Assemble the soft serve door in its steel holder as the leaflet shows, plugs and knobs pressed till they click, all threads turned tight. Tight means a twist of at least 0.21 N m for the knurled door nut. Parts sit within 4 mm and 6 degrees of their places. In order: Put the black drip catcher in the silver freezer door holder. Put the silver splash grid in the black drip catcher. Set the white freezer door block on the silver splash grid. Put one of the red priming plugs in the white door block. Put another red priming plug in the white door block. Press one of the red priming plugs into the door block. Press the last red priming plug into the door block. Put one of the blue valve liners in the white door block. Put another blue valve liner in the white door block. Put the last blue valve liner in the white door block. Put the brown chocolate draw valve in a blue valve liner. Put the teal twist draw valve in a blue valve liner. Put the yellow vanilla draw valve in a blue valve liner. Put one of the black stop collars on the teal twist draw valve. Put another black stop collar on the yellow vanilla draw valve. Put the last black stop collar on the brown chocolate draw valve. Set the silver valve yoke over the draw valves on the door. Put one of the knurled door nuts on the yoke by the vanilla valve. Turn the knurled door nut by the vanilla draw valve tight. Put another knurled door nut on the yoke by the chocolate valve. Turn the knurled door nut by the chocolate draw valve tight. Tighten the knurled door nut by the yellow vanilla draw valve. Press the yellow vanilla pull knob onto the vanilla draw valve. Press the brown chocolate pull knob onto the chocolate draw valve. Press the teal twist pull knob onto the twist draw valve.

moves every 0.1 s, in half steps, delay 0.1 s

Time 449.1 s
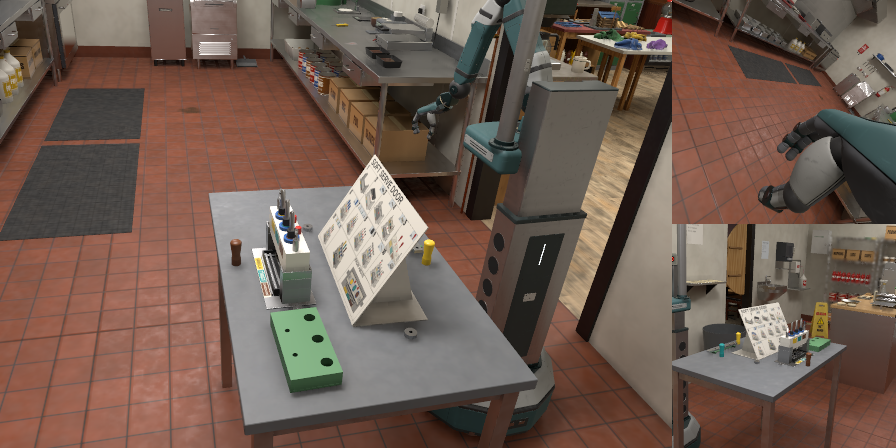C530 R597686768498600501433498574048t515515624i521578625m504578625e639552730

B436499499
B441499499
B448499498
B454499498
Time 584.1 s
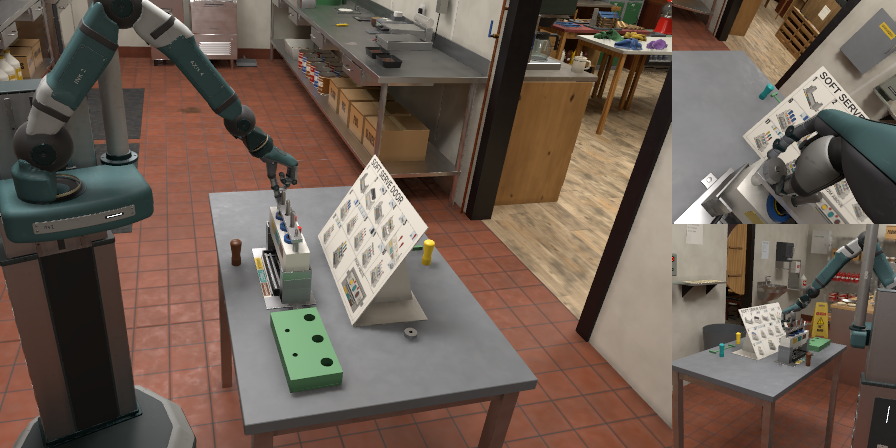C530 R473669593500600500592500539005t500532624i529559625m506545569e393553554

Rt515507498i492492496
Rt515509498i493492497
Rt514510498i493490497
Rt514511498i496489497
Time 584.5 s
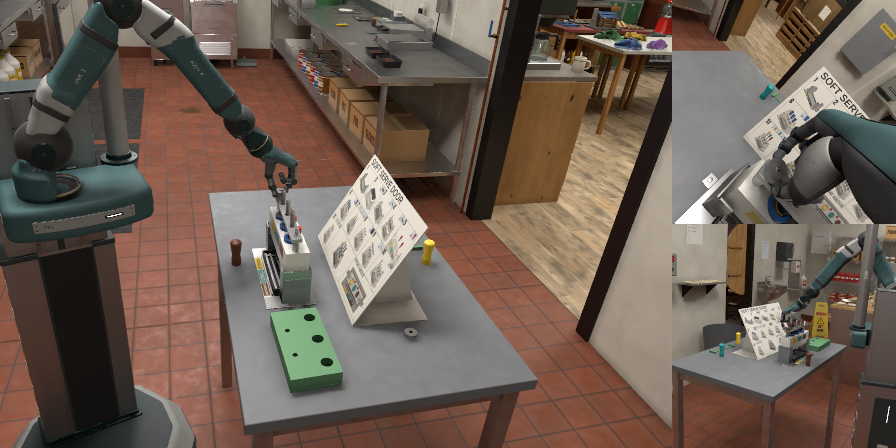C530 R473669594500600500592500540012t505528624i521563625m506545570e393553555

Rt510498500i497501500
Rt509495500i499504500
Rt508495500i499505500
Rt498497500i503503500
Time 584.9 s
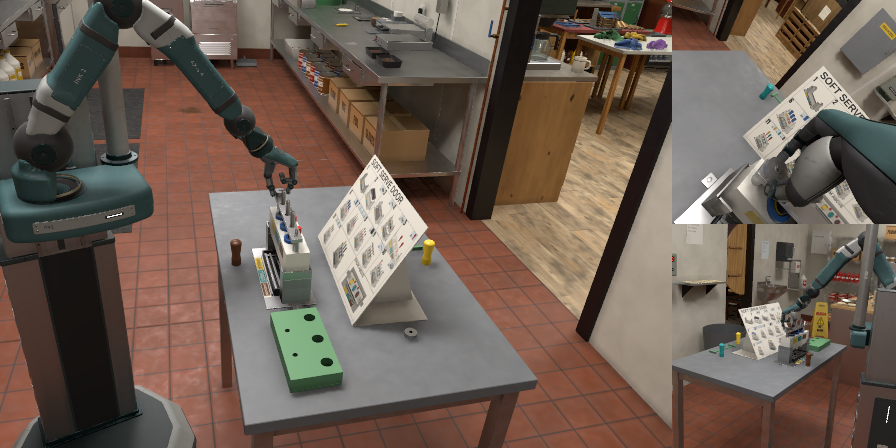C530 R473669593500600500592500540017t514524625i515566626m506545570e393553555

Rt489500500i511500500
Rt483505500i516495500
Rt484509500i514492500
Rt492509500i506491499
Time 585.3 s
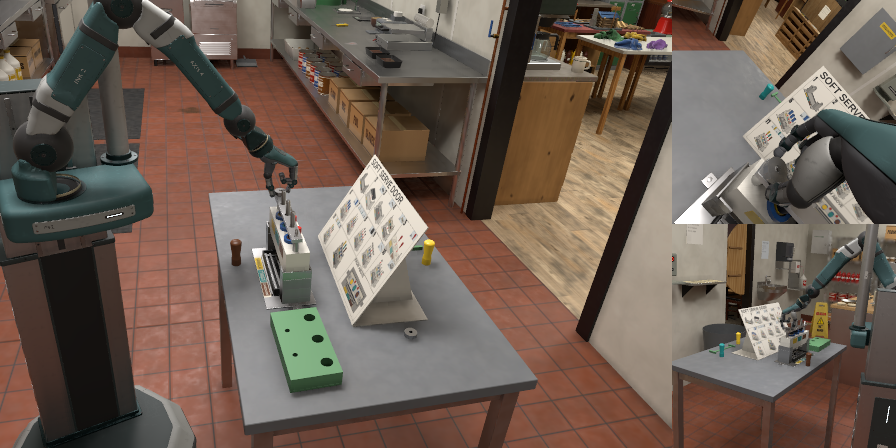C530 R473669593500600500592500539019t506523625i526567626m506545570e393553554

Rt502511499i498490498
Rt509512499i493488497
Rt511508500
hold
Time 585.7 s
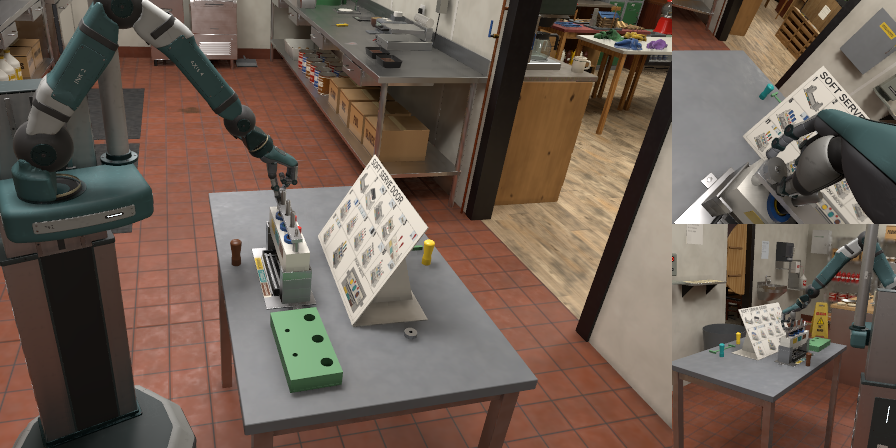C530 R473669593500600500592500539004t499533624i531558625m506545570e393553554

Rt511506500i494492497
Rt512506499i493492496
Rt513506498i492492496
Rt515506498i492492496
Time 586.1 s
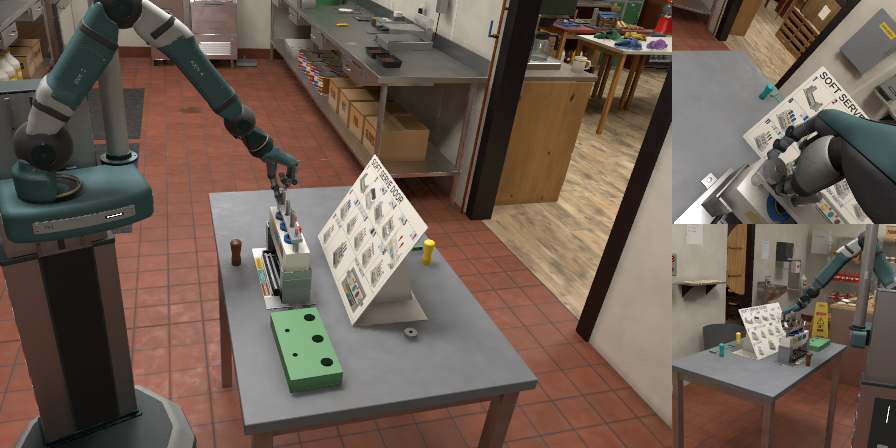C530 R473669593500600500592500539005t500532624i528559625m506545570e393553554

Rt516507498i492492496
Rt517508498i493491496
Rt516508498i496491497
Rt513496501i497503500
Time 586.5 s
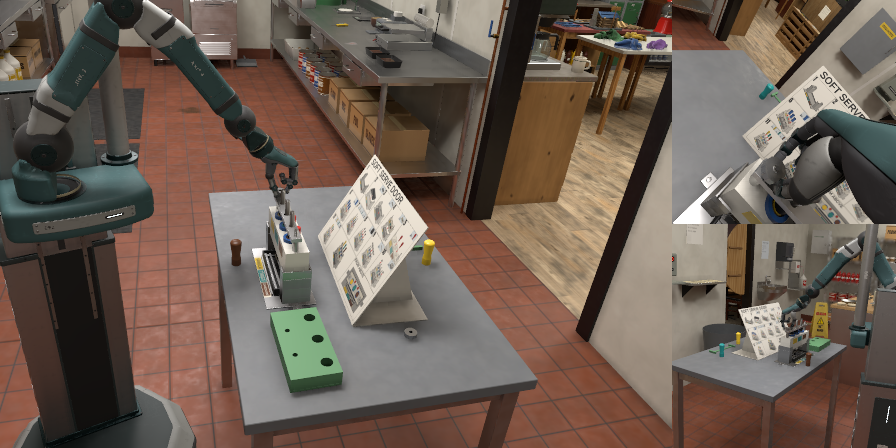C530 R473670593500600500592500539009t504530623i518562625m506545570e393553554

Rt512494502i498505501
Rt508495501i498506501
Rt501497500i501504500
Rt492499500i508501500
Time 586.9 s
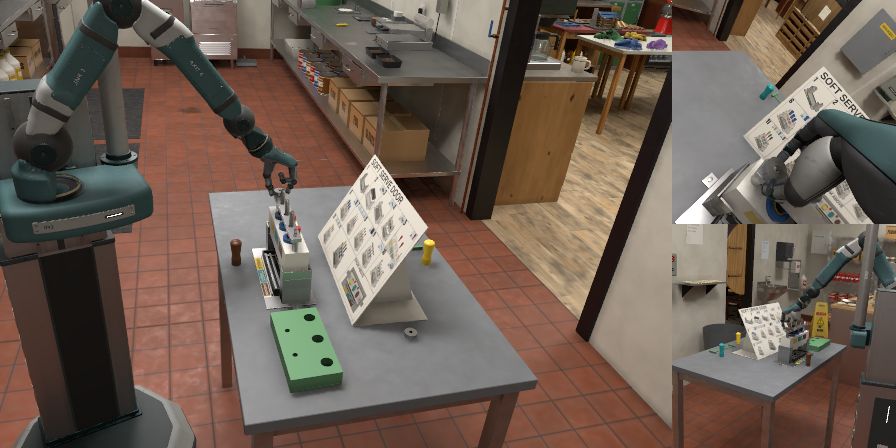C530 R473669593500600500592500540019t516523625i515567625m506545570e393553555

Rt485504500i514497500
Rt484508500i516493500
Rt490509499i510492499
Rt499510500i502491499
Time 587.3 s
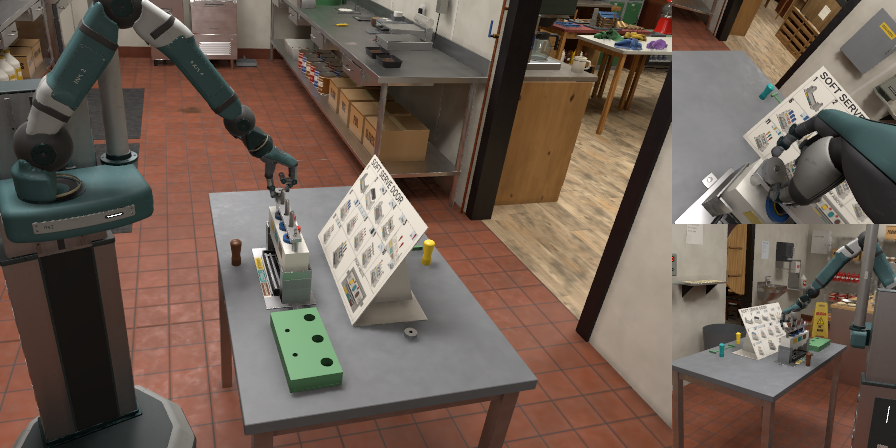C530 R473669593500600500592500539016t502524625i529566626m506545570e393553555

Rt506511499i494489497
Rt509512499i492488497
Rt510506500i494491498
Ri494492497
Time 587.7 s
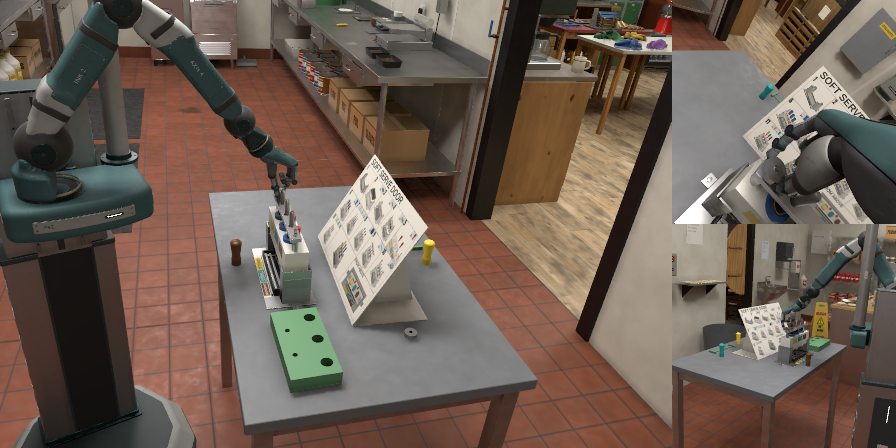C530 R473669593500600500592500539003t500534624i530559625m506545570e393553554

Rt511505499
Rt512506498i493492496
Rt514506498i493492496
Rt515506498i492492496
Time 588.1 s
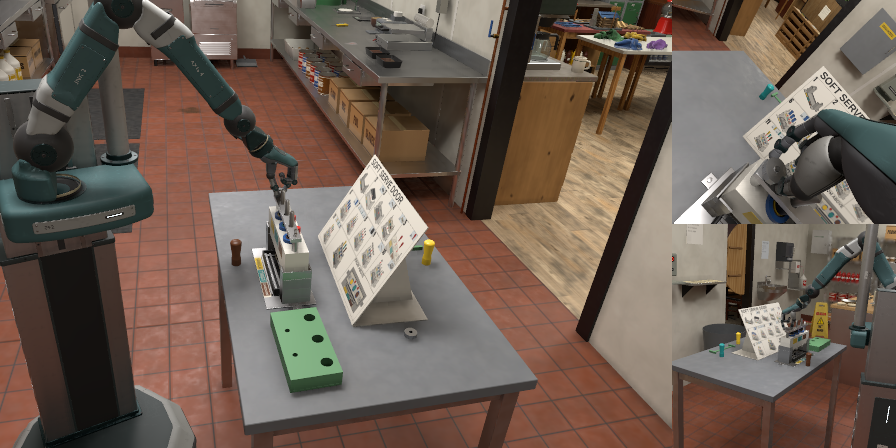C530 R473669593500600500592500539006t501532624i526560625m506545570e393553555

Rt516507499i493492497
Rt517508499i495491497
hold
Rt512505499i499493498
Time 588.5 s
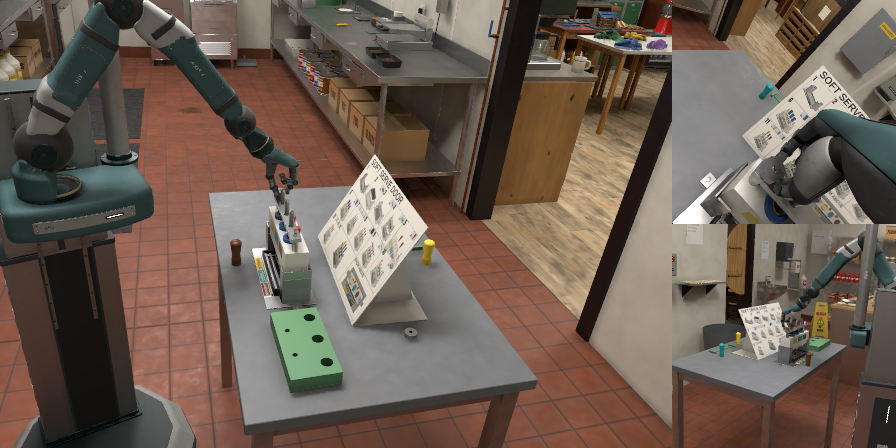C530 R473670593500600500592500539008t504531623i517562625m506545570e393553554

Rt513497501i499500500
Rt513491501i498507500
Rt512492501
Rt505497500
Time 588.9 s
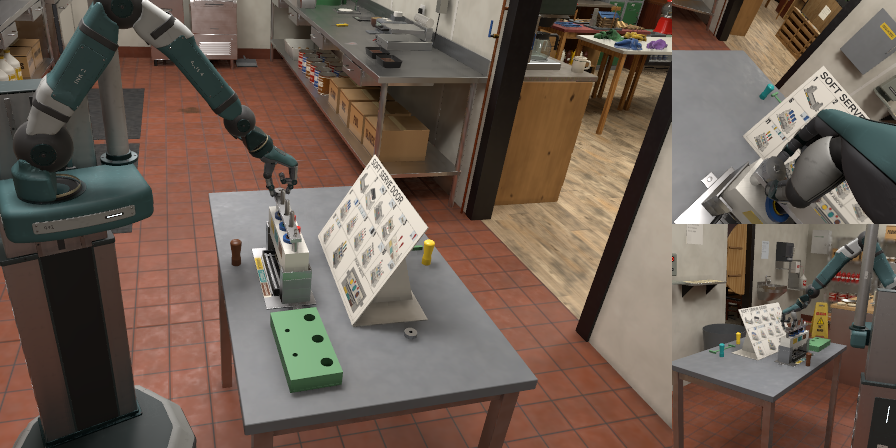C530 R473669593500600500592500540018t514523624i515566625m506545570e393553555

Ri500502500
Rt499499500i501501500
Rt500501500i500499500
Rt500501500i500501500m500500501
Rt499501500i500502500m500500502
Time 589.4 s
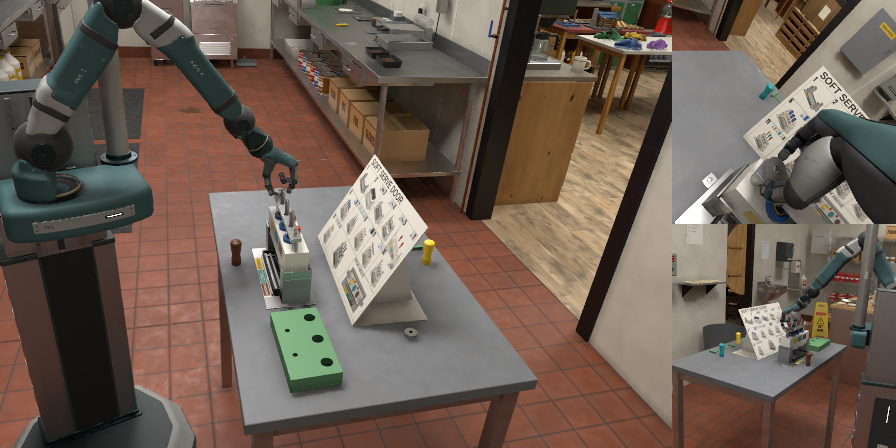C530 R473669593500600500592500539021t516521624i515569625m506545570e393553555

hold
Rt499499500i500503500m500500502
R498502500
Rm500499501
Rt500499500m500499501
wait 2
Rt500505500i500497500
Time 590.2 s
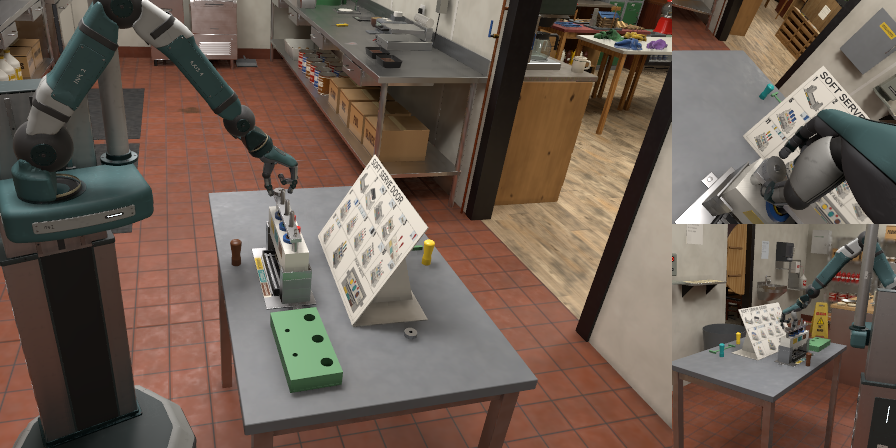C530 R473669593500600500592500539023t515521624i515573625m507544574e393553554

hold
Ri500497500
Rt500499500i500496500
hold
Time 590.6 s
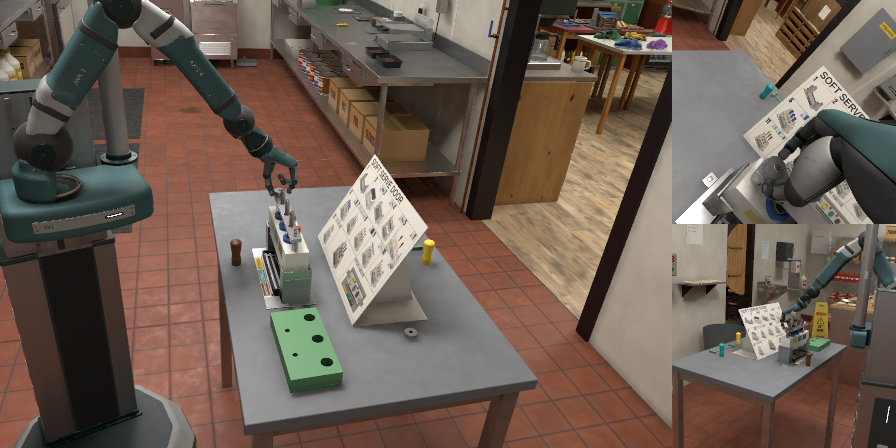C530 R473669593500600500592500539018t515524624i515570625m507544574e393553554

Ri500496500
Ri500496500
hold
Ri500496500
Rt500503500i500498500
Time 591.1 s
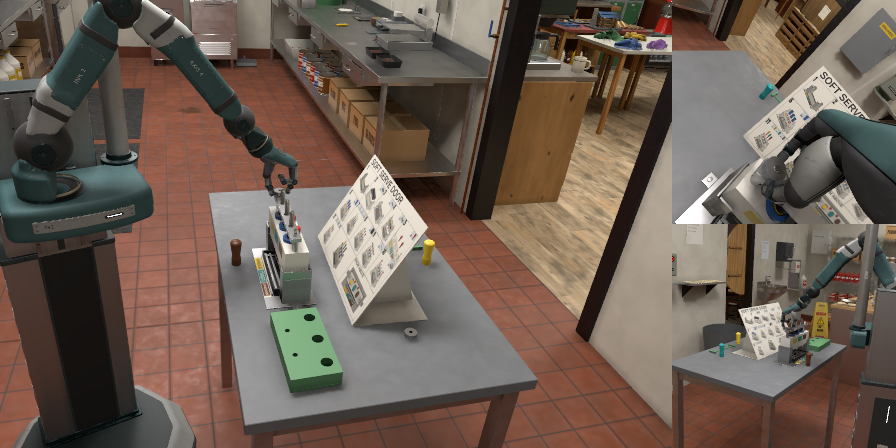C530 R473669593500600500592500539017t515522624i515565625m507544574e393553554

Rt501507499i501495499m500500498
R498502500t501511498i501491497m500500497
Rm500500497
Rt500511498i501490497m500500497
Rm500500497
Rt501510498m500500497
Rm500500497
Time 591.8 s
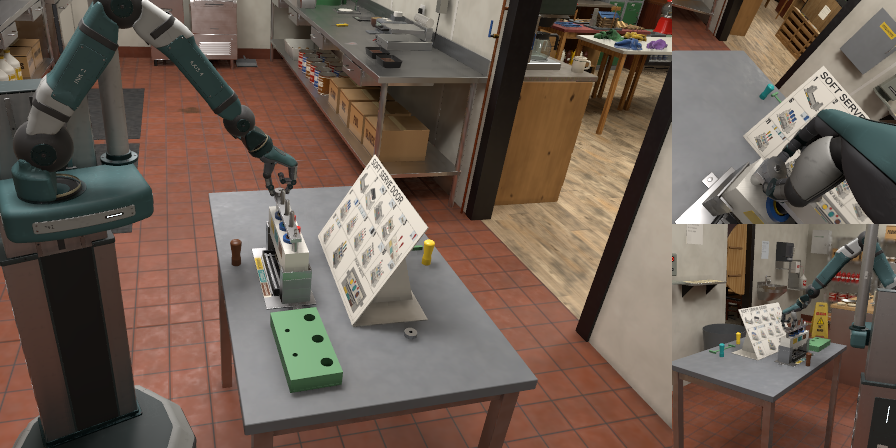C530 R473669593500600500592500539014t515525624i515564625m507544569e393553554

hold
Rm500500497
hold
Rm500500497
hold
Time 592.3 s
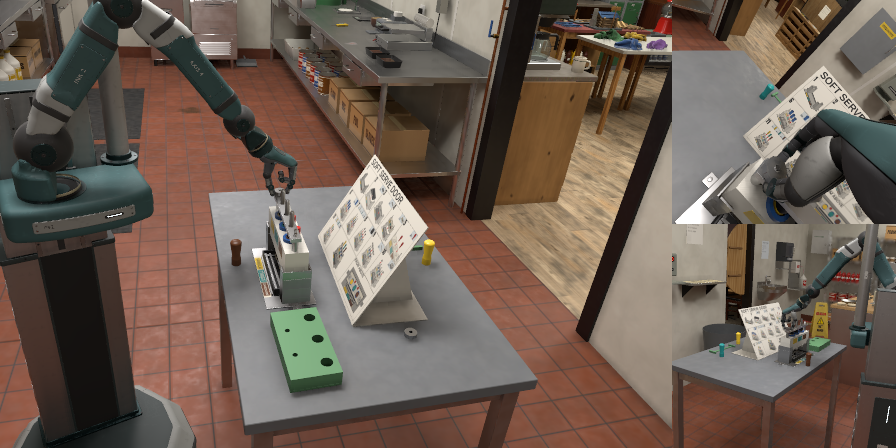C530 R473669593500600500592500539014t515525624i515564625m507544565e393553554

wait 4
Rt500508498i501492498m500500501
Rt500498500i500502500m500500502
Rt499495500i501505500m500500503
Rt495497500i506503500m500500503
Rt488501500i511499500
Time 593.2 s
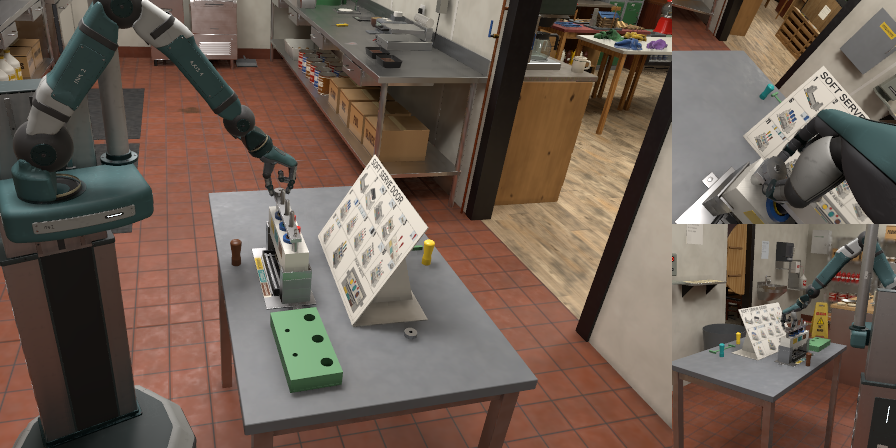C530 R473669593500600500592500539018t514523624i515566625m507544565e393553554

Rt484506500i514494500m500500502
Rt487508500i512493500
Rt496509500i505492499m500500502
Rt504511500i497490498
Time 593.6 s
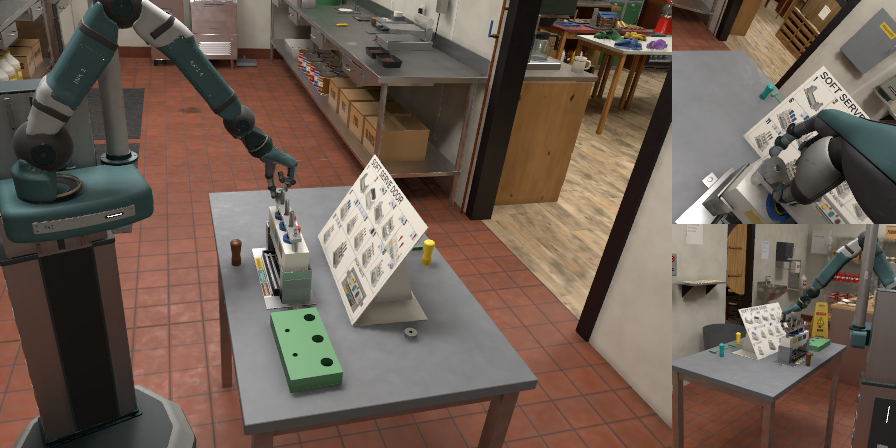C530 R472669593500600500592500539013t498526624i531563625m507544568e393553554

Rt509512499i493488497
Rt510507500
Ri494491497m500500501
Rt510505500i493491497
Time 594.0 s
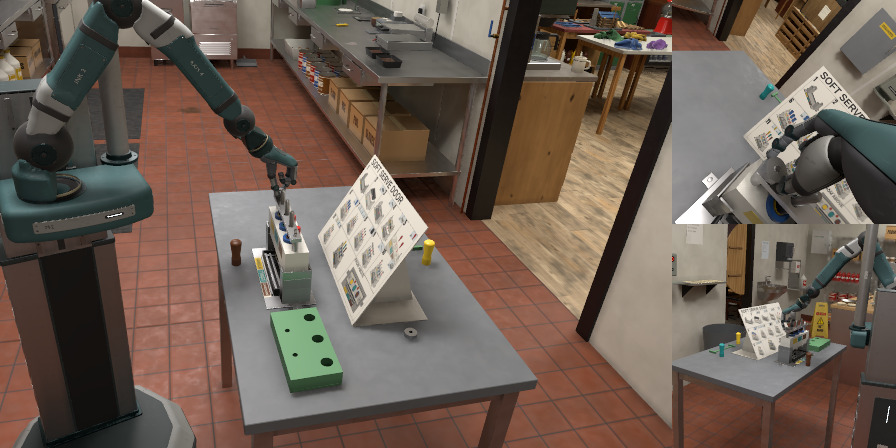C530 R473669593500600500592500539004t501533625i530559625m507544569e393553554

Rt511505499i493492496
Rt512505498i492492496
Rt514506498i493492496
Rt515506498i493491496
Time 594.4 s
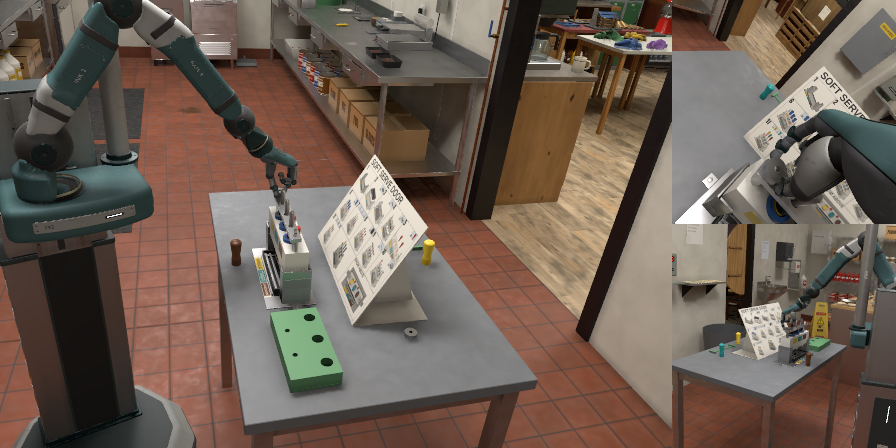C530 R473670593500600500592500540007t501531623i524561625m507544570e393553555

Rt515507498i494490496
Rt516508499i496490497
Rt511495501i497502500
Rt510492501i498505500
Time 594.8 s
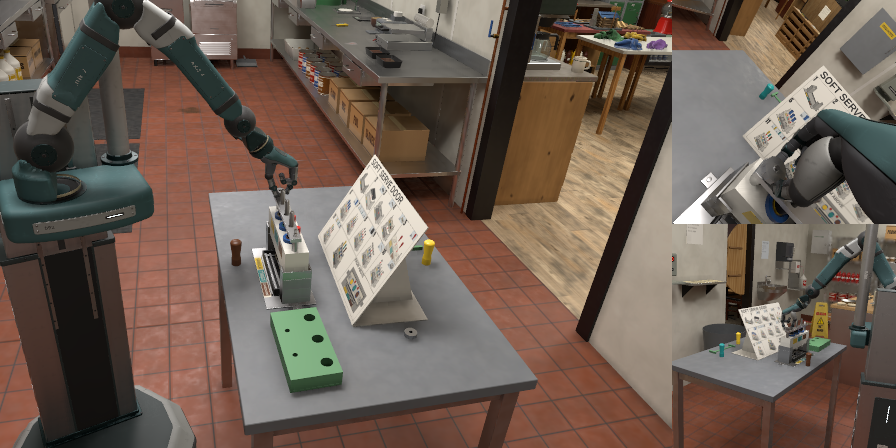C530 R473670593500600500592500540010t506528623i516563625m507544570e393553555

Rt507493501i499505500
Rt500496501i503503500
Rt491500500i509500500
Rt485505500i514495500
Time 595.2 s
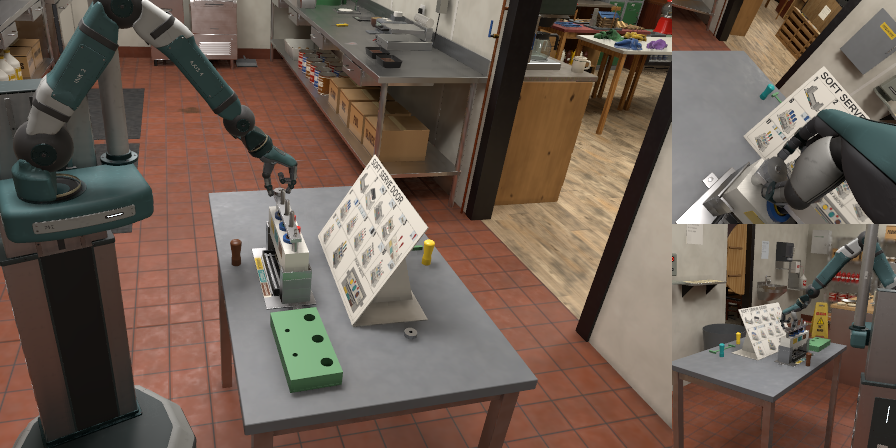C530 R472669593500600500592500539021t513520625i517568625m507544570e393553555

Rt485508500i514492500
Rt492509500i507492500
Rt501510500i499491499
Rt508512499i494489497
